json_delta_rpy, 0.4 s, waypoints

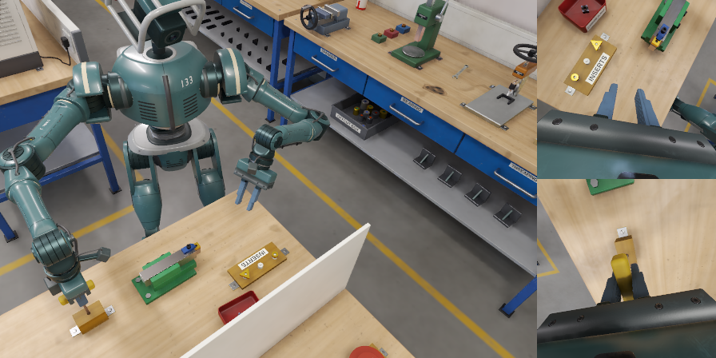R 606 -302 128, 0 0 -100, 93 36 0, 17. L 443 154 152, 32 -41 -85, -77 -63 1, 30. Base. Camera 1169 -73 1042, -65 26 -72, 31 95 7

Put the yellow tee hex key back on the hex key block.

{"right": {"position": {"x": -0.6, "y": 0.8, "z": -15.3}, "grip": 0.00}, "left": {"position": {"x": -0.1, "y": 0.1, "z": -0.2}}, "base": {"forward": -0.1, "left": 0.1, "turn_left": 0.0}}
